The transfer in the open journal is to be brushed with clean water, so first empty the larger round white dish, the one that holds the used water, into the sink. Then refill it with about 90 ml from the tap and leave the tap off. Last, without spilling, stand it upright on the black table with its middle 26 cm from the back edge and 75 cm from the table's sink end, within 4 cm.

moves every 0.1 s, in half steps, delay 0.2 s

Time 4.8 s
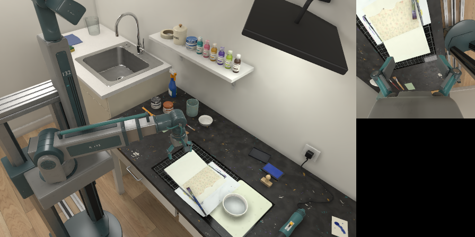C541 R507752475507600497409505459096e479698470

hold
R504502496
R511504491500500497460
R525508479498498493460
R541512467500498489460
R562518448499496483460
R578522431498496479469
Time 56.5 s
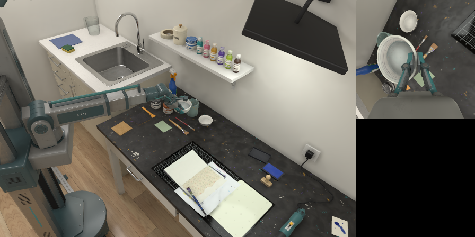C541 R514761567550582527490536407008e464714541

R591536414500518500500
R591540414500516500500
R594540413498516499500
R592540412500516500500
R591540414500516500500
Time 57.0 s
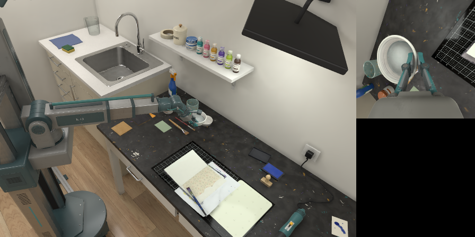C541 R535770547554582520478536409008e483722528

R589538412501516498500
R589536412500516497500
R588536411500514500500
R584536416500514500500
R577536421500512500500
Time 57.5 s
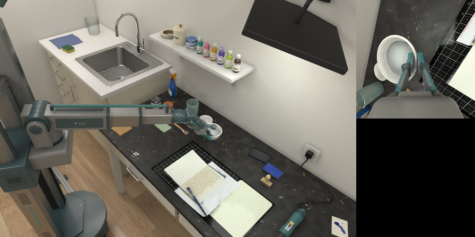C541 R556779527556582513467536413008e501730515

R568536429498510499500
R557534440500508500500
R544534453500508500500
R532534466
R522534479
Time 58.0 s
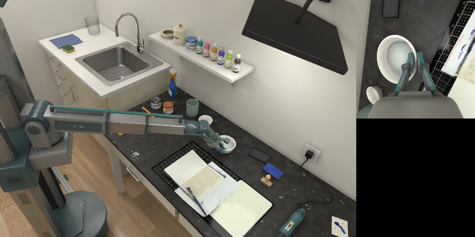C541 R572787511556582508460536416008e516737504

R511530489500502500500
R504524495
R498520499
R498516499
R500512500501500498500
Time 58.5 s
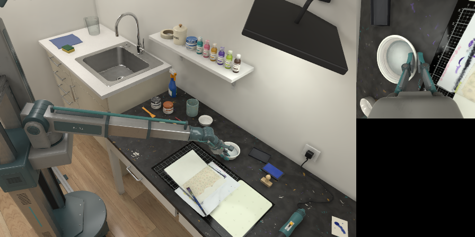C541 R576794507556582507458536416008e519743502

R500508500
hold
hold
R500502500499500502528
hold
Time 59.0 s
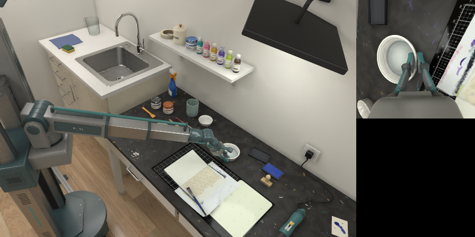C541 R575796507557582507459536417008e518745502

hold
hold
hold
R500502500
hold
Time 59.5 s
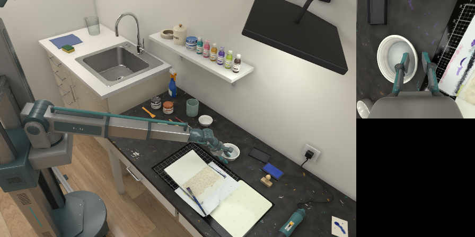C541 R575796507557582507458536416036e519745502

R497496500
R496490499
R488474499
R481460498
R472446496
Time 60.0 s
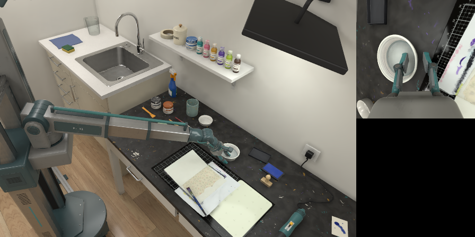C541 R575795507557582507458536416036e518743502

R465434496500500500540
R461422495500500500540
R458416495500500500540
R461418495500500500540
R465426496500500500534
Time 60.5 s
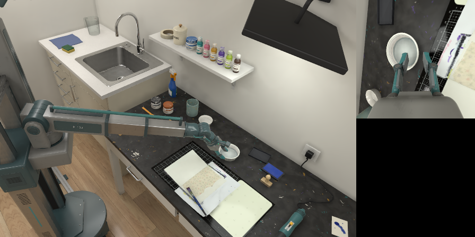C541 R568781506557582507458536416041e510729501

R474444497
R481464498
R491482498
hold
R500498500
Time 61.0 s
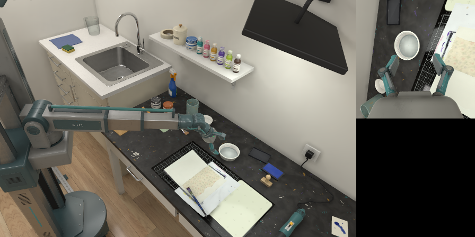C541 R561768505557582507458536416080e504719500

hold
hold
hold
hold
hold
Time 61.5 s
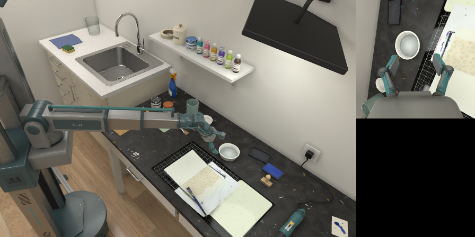C541 R561767505557582507458536416080e504719500

hold
hold
hold
hold
hold
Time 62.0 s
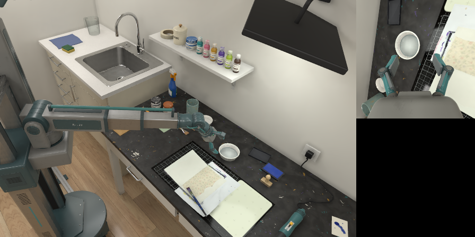C541 R561767505557582507458536416080e504719500

hold
hold
hold
hold
hold
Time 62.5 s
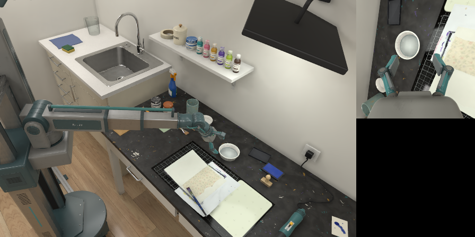C541 R561767505557582507458536416080e504719500

hold
hold
hold
hold
hold
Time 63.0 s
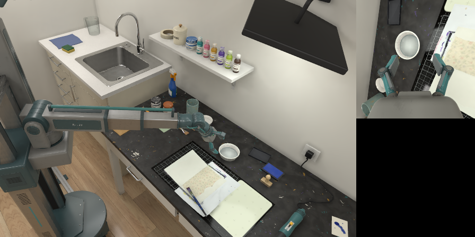C541 R561767505557582507458536416080e504719500

done
